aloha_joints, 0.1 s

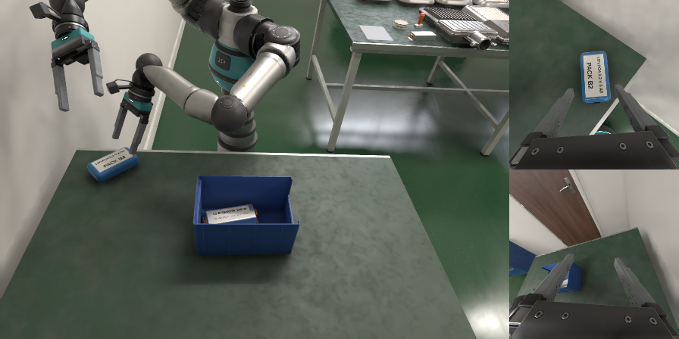R joints 137 7 -147 74 -150 -32 143, 563 93 329, 41 75 -52, 60 -65 -46, 80. L joints 77 19 -82 110 -131 95 84, 445 -21 77, 50 -1 -86, -3 -100 0, 80. Torso joints 144. Camera 793 753 737, -56 -46 -69, -68 73 7
[1.339, 0.337, -1.431, 1.914, -2.286, 1.660, 1.460, 1.00, 2.396, 0.121, -2.572, 1.285, -2.622, -0.551, 2.489, 1.00, 0.144]

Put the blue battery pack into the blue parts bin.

[1.304, 0.334, -1.460, 1.873, -2.332, 1.610, 1.448, 1.00, 2.397, 0.120, -2.572, 1.285, -2.622, -0.551, 2.489, 1.00, 0.144]
